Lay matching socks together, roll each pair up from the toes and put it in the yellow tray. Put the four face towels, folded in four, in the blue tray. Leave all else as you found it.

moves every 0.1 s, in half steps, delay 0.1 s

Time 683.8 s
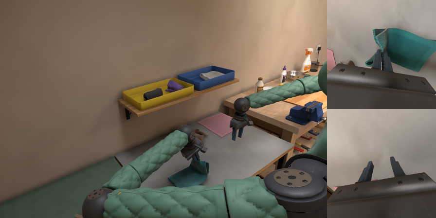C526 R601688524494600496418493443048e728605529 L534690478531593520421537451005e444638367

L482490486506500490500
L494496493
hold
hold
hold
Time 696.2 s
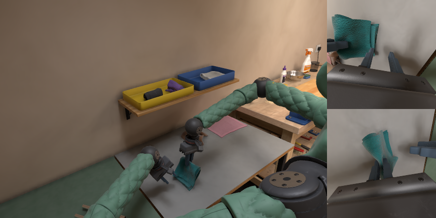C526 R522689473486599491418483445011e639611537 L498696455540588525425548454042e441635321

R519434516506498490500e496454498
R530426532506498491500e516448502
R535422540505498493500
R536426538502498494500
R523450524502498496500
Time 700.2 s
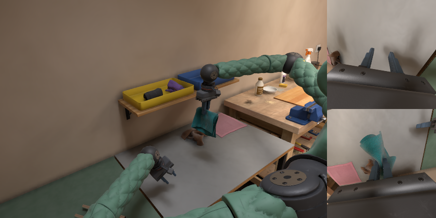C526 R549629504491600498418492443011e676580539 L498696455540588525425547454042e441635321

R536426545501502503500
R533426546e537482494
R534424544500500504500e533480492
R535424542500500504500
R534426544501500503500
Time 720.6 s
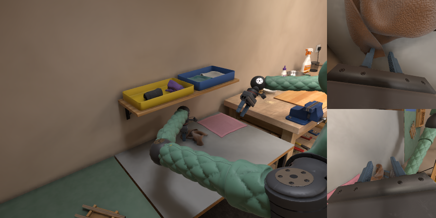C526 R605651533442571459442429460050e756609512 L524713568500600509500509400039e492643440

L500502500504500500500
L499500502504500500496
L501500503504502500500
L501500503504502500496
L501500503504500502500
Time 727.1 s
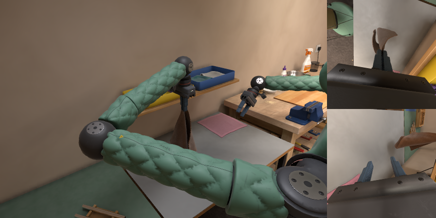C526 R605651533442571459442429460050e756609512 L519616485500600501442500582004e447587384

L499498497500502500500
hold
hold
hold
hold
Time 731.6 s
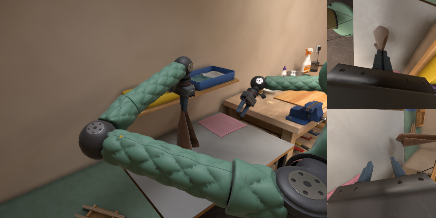C526 R605651533442571459442429460050e756609512 L519616485500600500443500582004e447587384

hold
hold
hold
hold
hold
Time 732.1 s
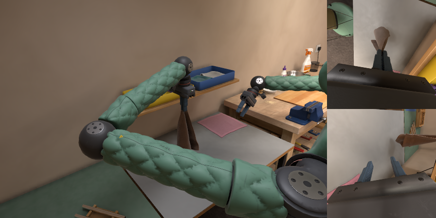C526 R605651533442571459442429460050e756609512 L519616485500600500443500582004e447587384

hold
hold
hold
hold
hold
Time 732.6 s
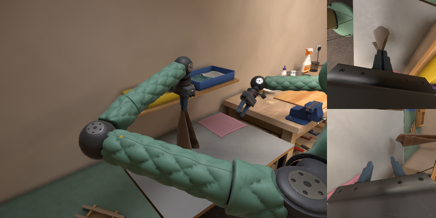C526 R605651533442571459442429460050e756609512 L519616485500600500443500582004e447587384

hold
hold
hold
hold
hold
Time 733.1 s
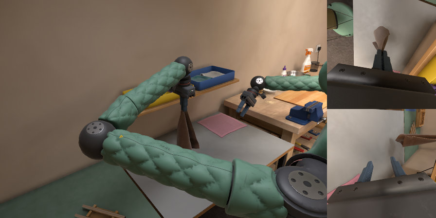C526 R605651533442571459442429460050e756609512 L519616485500600500443500582004e447587384

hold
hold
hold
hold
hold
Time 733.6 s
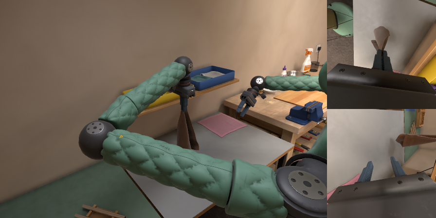C526 R605651533442571459442429460050e756609512 L519616485500600500443500582004e447587384

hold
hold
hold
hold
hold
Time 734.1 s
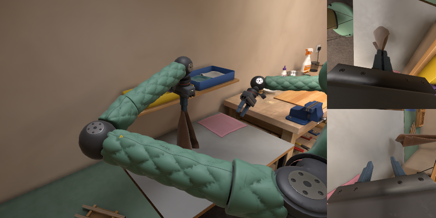C526 R605651533442571459442429460050e756609512 L519616485500600500443500582004e447587384

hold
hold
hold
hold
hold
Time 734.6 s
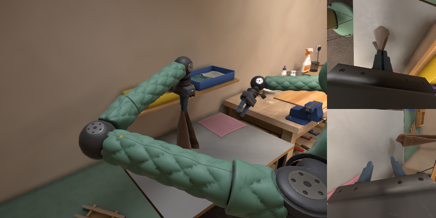C526 R605651533442571459442429460050e756609512 L519616485500600500443500582004e447587384

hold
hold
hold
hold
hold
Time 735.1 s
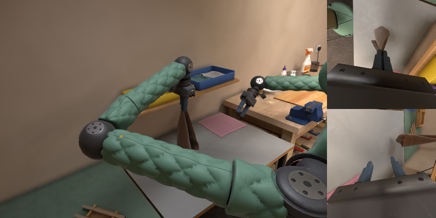C526 R605651533442571459442429460050e756609512 L519616485500600500443500582004e447587384

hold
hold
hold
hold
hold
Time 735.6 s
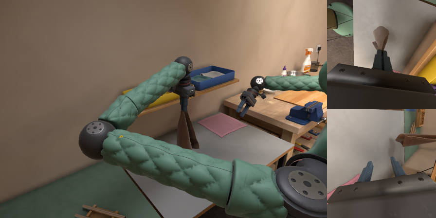C526 R605651533442571459442429460050e756609512 L519616485500600500443500582004e447587384

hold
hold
R477508478513498505500
R453518457527494509497
R442522446533492509500
R441520448533494509500
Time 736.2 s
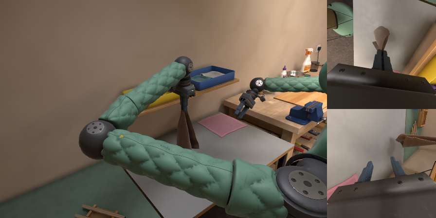C526 R600654529441572465445431452050e755610513 L519616485500600500443500582004e447587384

R441520448533494509500e463502528
R443520449531494508500e457498530
R442520446533492509500
R445518450532494511500
R451514456531496513497
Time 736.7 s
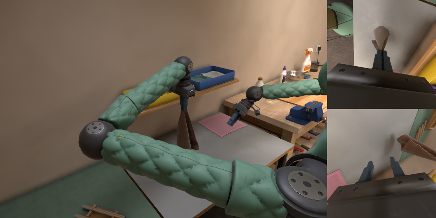C526 R585660516437575483454445430047e746610520 L519616485500600500443500582004e447587384

R457510463529500514500
R459508462531502515500
R458506461530502517500
R459504464530500517500
R459506464530500517500e450536521
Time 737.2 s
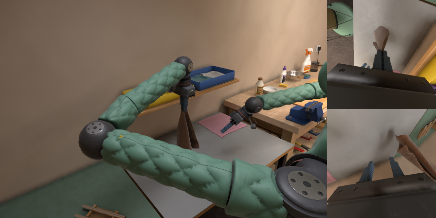C526 R573664506428569502460461417044e736615525 L519616485500600500443500582004e448587384

R459506462531502515500e445538523
R459504462530502517500
R459502462530502517500
R459502462530502517500
R457498463527504518500
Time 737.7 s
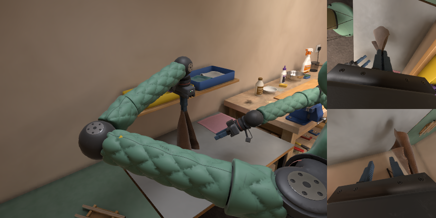C526 R562666496419555520464480409044e723626530 L519616485500600500443500582004e448587385

R453496461525504519500e428562512
R452494459522504520500
R451494456522504520500
R452494459520506519500
R455492462518506518500e425560498
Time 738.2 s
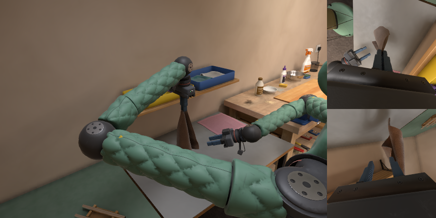C526 R550665487412535533463494407044e705643533 L519616485500600500443500582004e448587385

R472494473513504512500
hold
hold
R503498499
hold
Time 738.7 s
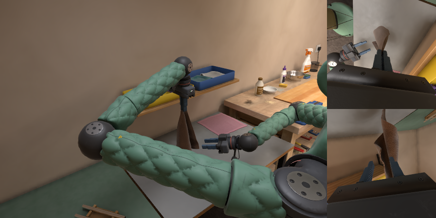C526 R543665482411524538460500408044e695652532 L519616485500600500443500582004e448587385

hold
hold
hold
hold
hold
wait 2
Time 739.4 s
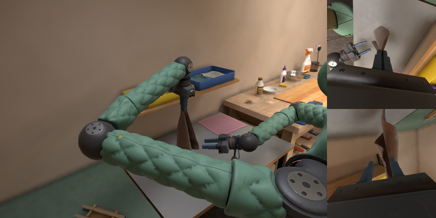C526 R543665482411524538460500408044e695652532 L519616485500600500443500582004e448587385

hold
hold
hold
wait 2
R484502507502500501495
R469506513502500501489
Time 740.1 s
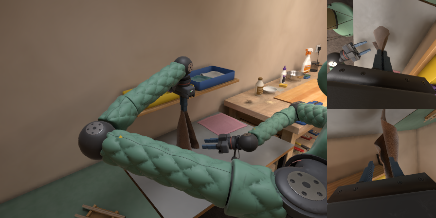C526 R543665482411524538460500408044e695652532 L519616485500600500443500582004e448587385

R464508515
R464508515500500500495
R464508515e472498504
R466506514
R480502507
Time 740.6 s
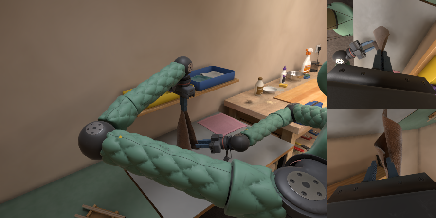C526 R534667487411524539460500408028e689653533 L519616485500600500443500582004e448587385

hold
hold
R501496498500500500490
hold
hold
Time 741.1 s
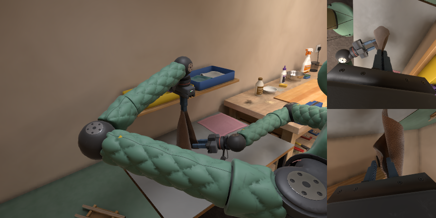C526 R531668488411524538460500408025e687653533 L519616485500600500443500582004e448587385

hold
R503498499500500500491
hold
hold
R501498498500500500495
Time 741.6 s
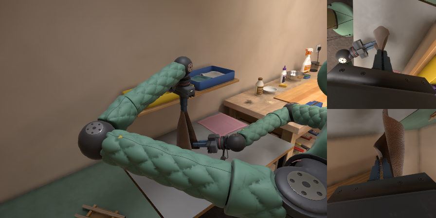C526 R531668488411524538460500408009e687653533 L519616485500600500443500582004e448587385

hold
hold
hold
hold
R501496498500500500490
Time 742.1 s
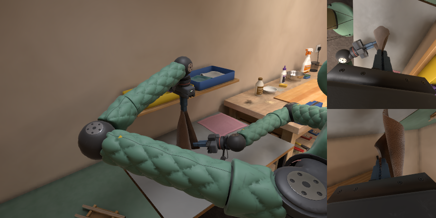C526 R531668488411524538460500408003e687653533 L519616485500600500443500582004e448587385

hold
hold
hold
hold
hold
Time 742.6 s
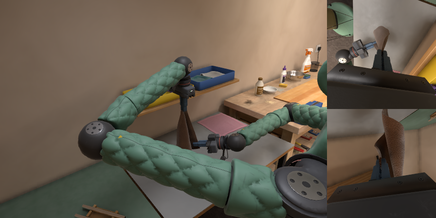C526 R531668488411524538460500408003e687653533 L519616485500600500443500582004e448587385

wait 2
R507490499501492492500 L497496490
R514482502501486481500 L492498484498500499500
R518476503501484477500 L489498478
R519476501500484474500 L489498478499500497500
R518478503500484474500 L489496480499500497500
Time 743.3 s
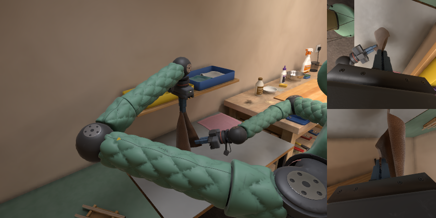C526 R534665489411535531469505405003e690643536 L517616482500600500443501582004e447587382

R517478505502484475500e513410516 L489498480496502498500
R518478503501482477500e512404513 L489498480
R518478503499482476500e509406510 L490498481498500499500
R519478501500484474500e506416507 L493500480499500497500
R520476499500484474500e503418503 L494504478
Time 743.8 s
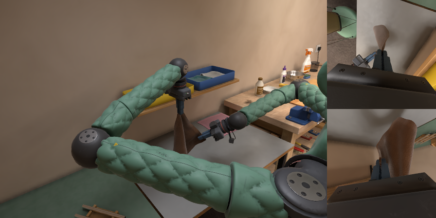C526 R539660490418554518485510402003e694620539 L514617478502600498443503582004e445589377

R519478497501484477500e499420502 L495506476498500499500e498510495
R519482495501482477500e496426500 L495508474496500498500e496510488
R519480497502482475500 L496506477
R519478497500484474500 L496506479
R519478497500484474500 L496506479498502499500
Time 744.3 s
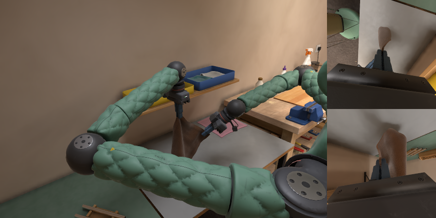C526 R544655490430571507502512401003e695599539 L513619472503600496443505582004e443590372

R519478497501484477500 L495506476496500498500
R517480494501482477500 L498510478497500497500
R518482492499482476500 L501514477
R516482492499484476500 L503516477
R517482490502484475500 L503516477498500499500
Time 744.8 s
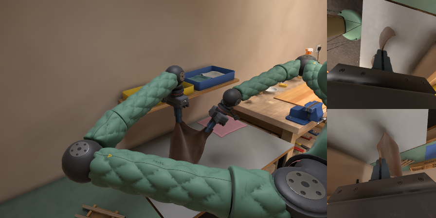C526 R548650489446584497519509402003e693585538 L512622467505600494443507582004e442592367

R516482492502484475500 L503516477496500498500
R516482492501484477500e471470497 L503518477
R516482492501484477500 L505518478496502498500
R516480492501484477500 L505516478
R515482489499484476500 L505518478499500497500
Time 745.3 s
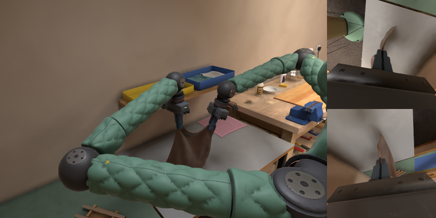C526 R552646487466594492535504406003e687575537 L512628461506600492443510582004e440595363

R514484486499482476500 L508522480499500497500
R512486486501484477500 L510524480
R514486486502484475500 L510526480496500498500
R514484486502484475500 L511524479
R514484486501482477500 L511524479
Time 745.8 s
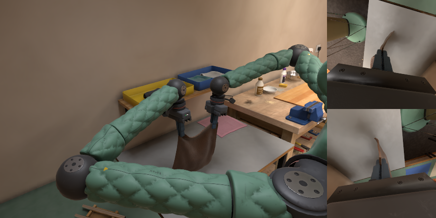C526 R555642484489599489548495412003e679570536 L513635456507599490443512581004e439599359

R514484486501484477500e452482496 L511524479498500499500e501512492
R513484488500486478500e453484494 L510522480
R509488493500490485500e467492497 L507512488498500499500
hold
hold
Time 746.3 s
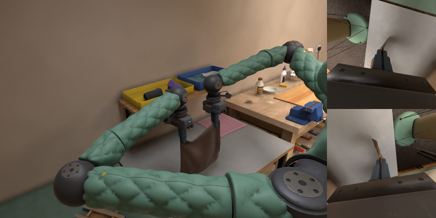C526 R558640481508599489556486419003e669564534 L515640452508599489443513581004e439601356

R504498500
L504496500
hold
L505496498
hold
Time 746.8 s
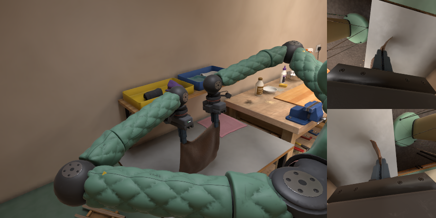C526 R558640481508599489556486419003e669564534 L515640452508599489443513581004e439601356

hold
R505498498 L504496500
hold
hold
hold
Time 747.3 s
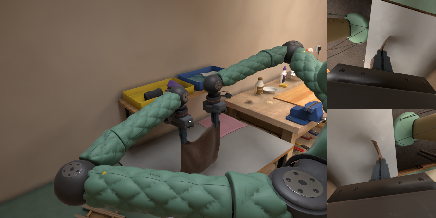C526 R558640481508599489556486419003e669564534 L515640452508599489443513581004e439601356

hold
hold
hold
hold
hold
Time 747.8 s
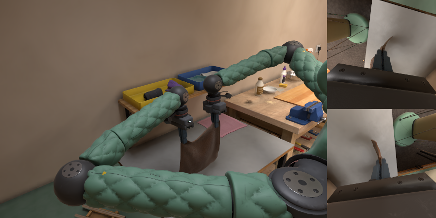C526 R558640481508599489556486419003e669564534 L515640452508599489443513581004e439601356

hold
hold
hold
hold
hold
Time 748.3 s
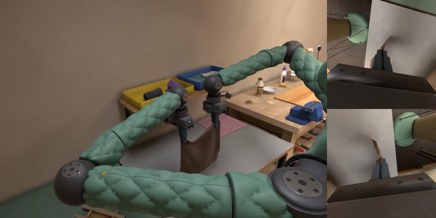C526 R558640481508599489556486419003e669564534 L515640452508599489443513581004e439601356

hold
hold
hold
hold
hold
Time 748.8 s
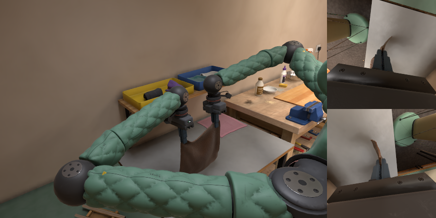C526 R558640481508599489556486419003e669564534 L515640452508599489443513581004e439601356

R515502484496500498500 L514502482497500497500
R525508469493500495500 L524508467493500495500
R533510462491498494500 L527510459491502494500
R533510462491498494500e500514504 L527510459491502494500
R532510463491500494500 L527510459491500494500
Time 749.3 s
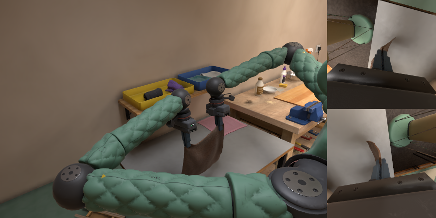C526 R563642475511598484556481420003e670566535 L519642445511598485444519581004e438602355

R531512461491500494500 L529512460491500494500
R527518466491500494500 L525516465491500494500
R522522472491500494500 L522522472491500494500e499512497
R521524476491500494500 L519524475490500494500
R516524481491500494500 L516524481491500494500
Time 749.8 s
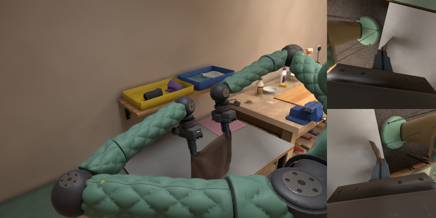C526 R569647467515596477555473421003e670569536 L525647436516596478445527579004e438605352

R501524503e487522506 L501522503
R485522526e485518505 L483522526
R475520540e485520505 L473520539
R472520543e483526506 L474520543
R472520543e481524505 L475520541
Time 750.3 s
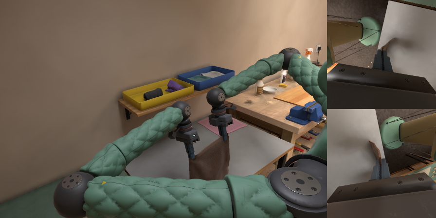C526 R566653471517595474554469422003e668574537 L522654441518595475446531578004e438608353

R475520541e481518503 L475520541
R475526541502500501500 L473524541
R472528543504500502500 L472528543503500503500
R471530544505500504500 L471530544505500504500
R471532544 L471530544
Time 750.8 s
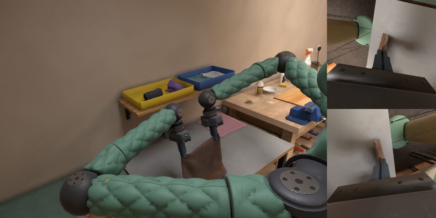C526 R558660482517596476554470422003e664578538 L514661452517596476445529578004e439612358

R471532544505500504500e475524503 L471532544503500503500
R472532543505500504500e471520501 L471532544505500504500
R475534541507500505500e478520502 L473532541507500505500
R475536540507500505500 L474534537507500505500
R476536538507500505500 L476536538509500506500e505514524
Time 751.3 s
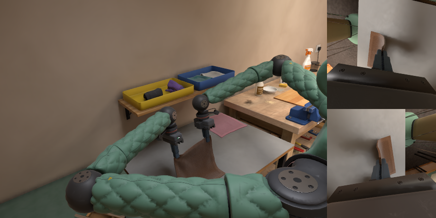C526 R550670494514597480555476420003e660582539 L506670464514597480444525579004e440615363

R476536538507500505500 L476536538509500506500
R475538540509500506500 L476536538507500505500
R476536538509500506500e471522501 L476536538507500505500
R476536538509500506500e474518500 L476536538508500507500
R476536538509500506500e472522499 L475534540508500507500
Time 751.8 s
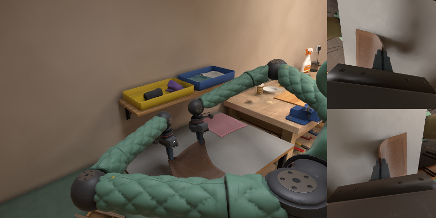C526 R543681505510598486556483419003e656588539 L499681474511598486444518581004e441619367

R477538536507500505500e474532500 L476538538507500505500
R476536538505500504500e474532500 L474536537505500504500
R475540540505500504500e470532499 L476540538505500504500
R475540540505500504500 L475538540505500504500
R474538537505500504500 L475538540505500504500
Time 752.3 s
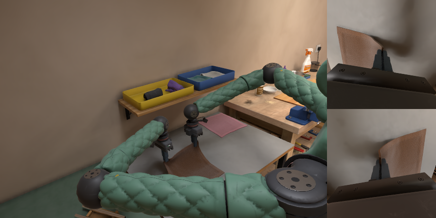C526 R536692515507599490557488418003e651593539 L492692485507599490443512581004e443623372

R474536537505500504500 L476538538505500504500
R478532534 L478532532
R481528531 L479526530504500502500
R481528531e464528494 L480526533
R482526529 L482526529
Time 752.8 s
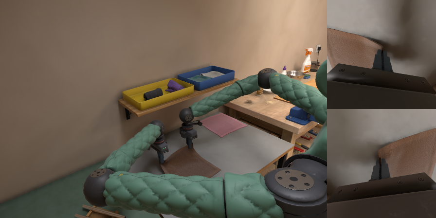C526 R529701524505600492557490418003e645600538 L485701494506600493443509582004e445627378

R488514519 L489516517
hold
hold
R505494498502500501500
hold
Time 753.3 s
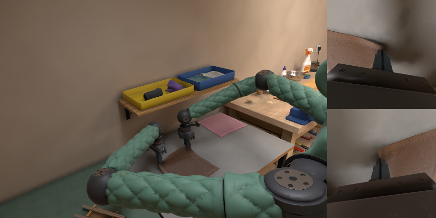C526 R526704527505600492557491418003e642602538 L483705497506600493443509582004e446629380

R502498501
hold
hold
hold
R510484497505498504500 L509482495505498504500
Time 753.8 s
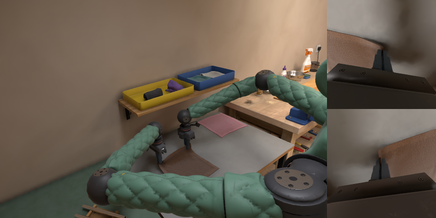C526 R526704527505600492557491418003e642602538 L483705497506600493443509582004e446629380

R517474494510496506500 L515468491508496507500
R521466491510494508500 L518460488510496508500
R521468491510494508500 L516462487510496508500
R518472488511496509500 L516468483513496510500e494488487
R518476483513498510500 L519474480515498510500
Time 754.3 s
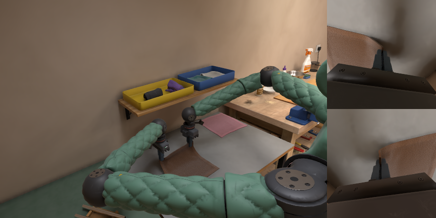C526 R530698526499600500560501420003e648597539 L486697495500600501440499580004e444627377

R520476478515500510500 L519474475515500510500
R521476476517500511500e517478500 L519472473514500512500
R520474478516500513500e515478500 L521472474514500512500
R520476478514500512500 L521474474514500512500
R522480477515500510500 L524480473514500512500
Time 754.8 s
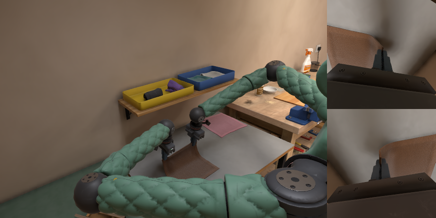C526 R535692520488598514560518422003e654590539 L491691488490598515440482578004e442623368

R524484473517500511500 L525484469516500513500
R525486471516500513500 L526486467516500513500
R527486470516500513500 L527486466516500513500
R527486470516500513500 L527486466516500513500
R527488470517500511500e504500500 L527488466516500513500e500502485
